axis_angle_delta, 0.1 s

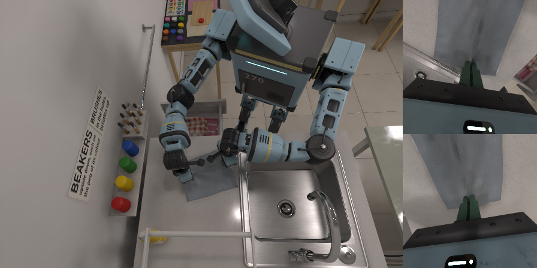R 605 -134 990, -6 9 -99, 68 74 2, 3. L 481 -21 991, 12 -9 -99, -67 -74 -2, 3. Base. Camera 782 149 1975, -34 -30 -89, -48 87 -11

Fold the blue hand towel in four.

right position: 0.1 -0.1 1.9; rotation: 1.00 -0.07 0.00 0.7; gripper: 0.4
left position: 0.1 0.0 1.8; rotation: 0.66 -0.75 0.00 0.5; gripper: 0.4
base: 0.0 0.0 0.0
